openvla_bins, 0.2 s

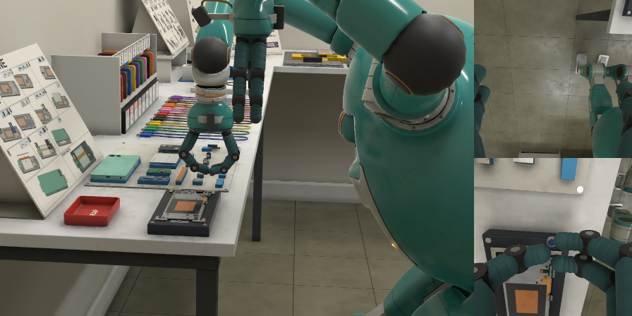R -53 31 1556, -2 96 28, 100 0 5, 1, tips 0 -11 130, 12 9 131, -12 5 130. L 20 -80 1106, -2 96 26, 9 -26 96, 126, tips 0 75 145, 12 -74 147, -12 -74 147. Base. Camera 1251, 2 -96 -26

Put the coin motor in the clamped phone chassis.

124 138 91 128 128 128 0 128 128 128 128 128 128 128 128 128 128 128 128 128 128 128 255 128 128 128 128 128 128 128 128 128 128 128 128
